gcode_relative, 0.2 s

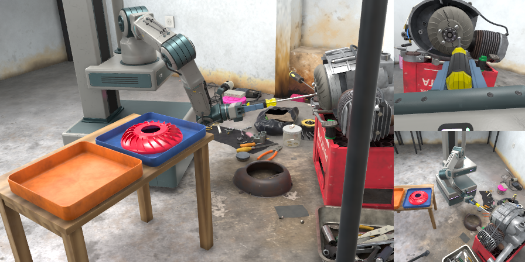R 571 -69 354, 97 13 18, 8 -97 23, 31. Base. Camera 746 -1589 952, -25 87 -42, 97 25 -6

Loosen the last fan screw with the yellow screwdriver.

G91 G1 X-0.3 Y-1.7 Z1.7 A-22.2 B-3.2 C-3.5 S21.0
